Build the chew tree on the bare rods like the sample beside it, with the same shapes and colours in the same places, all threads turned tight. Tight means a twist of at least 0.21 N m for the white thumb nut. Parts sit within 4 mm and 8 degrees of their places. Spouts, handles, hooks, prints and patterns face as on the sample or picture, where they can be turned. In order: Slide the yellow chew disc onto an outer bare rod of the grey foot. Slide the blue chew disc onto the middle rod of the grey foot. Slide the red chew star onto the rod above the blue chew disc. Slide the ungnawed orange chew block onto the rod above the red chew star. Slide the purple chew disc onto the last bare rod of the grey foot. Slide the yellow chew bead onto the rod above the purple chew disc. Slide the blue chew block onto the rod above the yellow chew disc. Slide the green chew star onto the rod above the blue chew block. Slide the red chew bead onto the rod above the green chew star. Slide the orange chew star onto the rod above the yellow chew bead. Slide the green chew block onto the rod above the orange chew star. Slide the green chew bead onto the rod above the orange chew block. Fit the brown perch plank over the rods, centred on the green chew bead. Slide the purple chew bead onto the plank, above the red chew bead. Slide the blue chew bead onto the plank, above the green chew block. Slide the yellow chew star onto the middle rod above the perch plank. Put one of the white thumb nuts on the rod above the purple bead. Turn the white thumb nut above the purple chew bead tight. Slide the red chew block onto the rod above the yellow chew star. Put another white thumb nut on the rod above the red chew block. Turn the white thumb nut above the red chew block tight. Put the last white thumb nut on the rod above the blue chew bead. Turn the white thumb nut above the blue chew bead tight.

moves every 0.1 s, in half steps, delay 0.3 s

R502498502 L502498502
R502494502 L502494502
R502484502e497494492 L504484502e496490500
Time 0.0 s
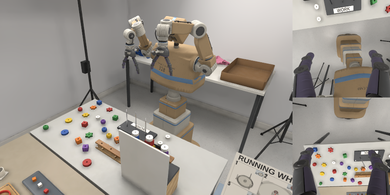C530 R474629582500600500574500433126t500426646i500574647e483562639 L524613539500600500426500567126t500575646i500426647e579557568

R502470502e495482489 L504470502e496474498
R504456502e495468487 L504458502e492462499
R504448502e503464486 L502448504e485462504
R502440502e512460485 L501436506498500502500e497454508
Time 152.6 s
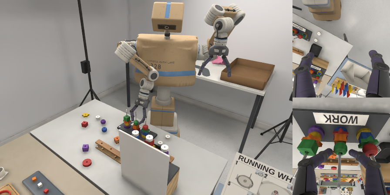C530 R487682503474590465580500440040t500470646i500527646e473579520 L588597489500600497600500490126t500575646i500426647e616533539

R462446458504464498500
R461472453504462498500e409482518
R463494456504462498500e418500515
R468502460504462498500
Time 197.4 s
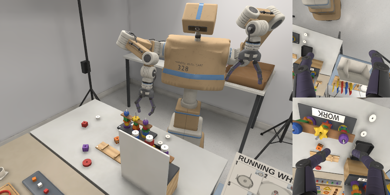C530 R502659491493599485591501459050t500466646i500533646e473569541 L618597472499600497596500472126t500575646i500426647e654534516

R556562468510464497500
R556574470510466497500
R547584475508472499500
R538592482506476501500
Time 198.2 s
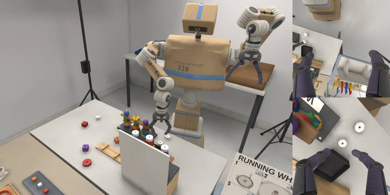C530 R523688477500600501600500505050t500466646i500533646e504591522 L618597472499600497596500472126t500575646i500426647e654534516

R498500504500500500500
hold
hold
hold
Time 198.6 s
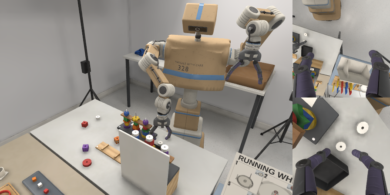C530 R524693477500600500600500506050t500466646i500533646e505595521 L618597472499600497596500472126t500575646i500426647e654534516

hold
hold
R497496506
hold
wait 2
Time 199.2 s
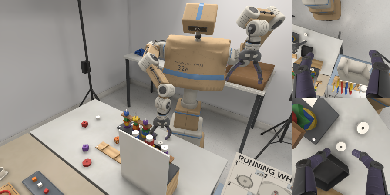C530 R524693477500600500600500506050t500466646i500533646e505595521 L618597472499600498596500472126t500575646i500426647e654534516

R500510502t500501500i500498500
R500524502t500506499i500491498e510534501
R500532504t500502500i500497500e508546503
R497530506t500507499i500490498e510536499
R498526504t500501500i500498500e512528503
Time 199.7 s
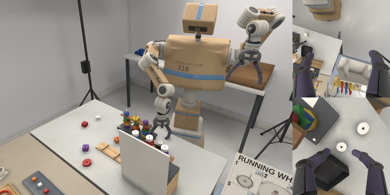C530 R523695477500600500600500506049t500467646i500532646e505597521 L618597472499600497596500472126t500575646i500426647e654534516

R500520504t500507499i500491498
R500510504t500498501i500505502
Rt500497501
hold
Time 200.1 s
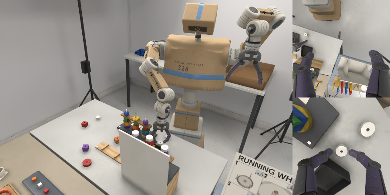C530 R523700477500600501600500506036t500473645i500524645e506602521 L618597472499600498596500472126t500575646i500426647e654533516

hold
Rt500506500i500495500
Rt500501500i500497499
Rt500506499i500490498
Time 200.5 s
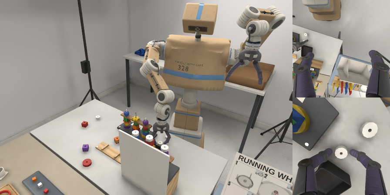C530 R523702477500600500600500506042t500470646i500529647e507604522 L618597472499600498596500472126t500575646i500426647e654533516

Rt500505500i500495500
Rt500504500
Rt500504501i500497501
Rt500502499i500495498
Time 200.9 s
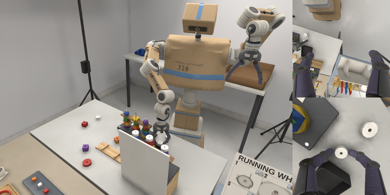C530 R523702477500600500600500506031t500475646i500523646e507604522 L618597472499600498596500472126t500575646i500426647e654533516

Rt500507497i500487495
Rt500512495i500480492
Rt500513495
R500492504t500513495
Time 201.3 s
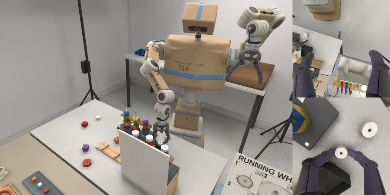C530 R523702477500600500600500506025t500478646i500520646e507603522 L618597472499600498596500472126t500575646i500426647e654533516

R500468504500498500500
R497438506500492500500t500513496
R493412507500482500500i500482493
R491402511500472500500
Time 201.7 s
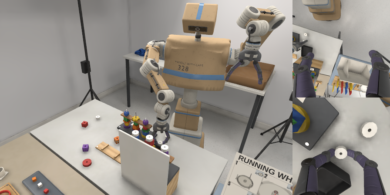C530 R523700477500600500600500506023t500479645i500519645e506602521 L618597472499600498596500472126t500575646i500426647e654533516

R491410513500464500500
R488426515500460500500
R486440515502460500500
R484448514502460500500e491454511
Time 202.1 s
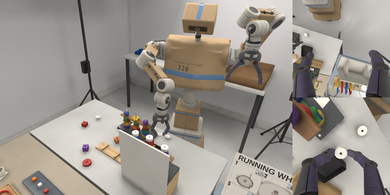C530 R522684478500600500598500520023t500479645i500519645e501591522 L618597472499600498596500472126t500575646i500426647e654533516

R482452516502460500500
R482454518500460500500
R480456520500460500500
R478458520500460500500
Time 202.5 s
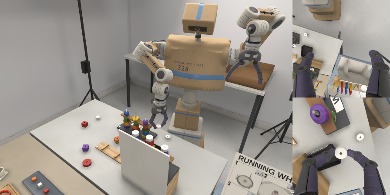C530 R519671480500600500586500550023t500479645i500519645e496578525 L618597472499600498596500472126t500575646i500426647e654533516

R474458521502460500500
R467458527502460500500
R452464535500462500500
R439476542500464500500
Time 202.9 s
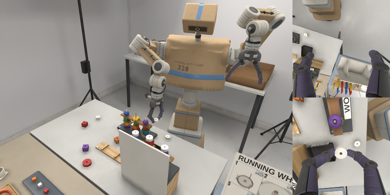C530 R515663484500600500568500573023t500479645i500519645e491570530 L618597472499600498596500472126t500575646i500426647e654533516

R444504538500472500500e451502525
R461526528502482500500e465520510
R480524514502492500500
hold
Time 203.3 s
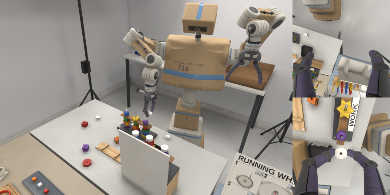C530 R504659491500600499548501588023t500479645i500519645e481565537 L618597472499600498596500472126t500575646i500426647e654534516

hold
hold
hold
hold
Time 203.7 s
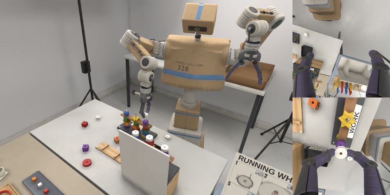C530 R501662492500600500545500589023t500479645i500519645e479567537 L618597472499600498596500472126t500575646i500426647e654534516

hold
R502498500
hold
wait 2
R502512504
